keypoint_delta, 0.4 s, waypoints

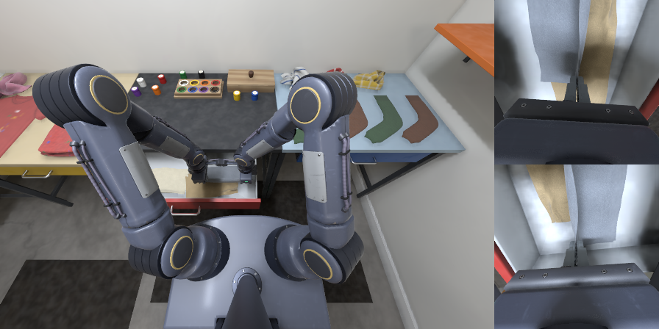R -4 698 324, 0 100 4, 0 -4 100, 2. L -193 698 326, 0 100 4, 0 4 -100, 2. Base. Head 0 60. Camera 1427, 0 87 50, 100 0 0

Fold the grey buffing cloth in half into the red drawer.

R500519479500499490500500499 L500519479500499489500500498 B500500500
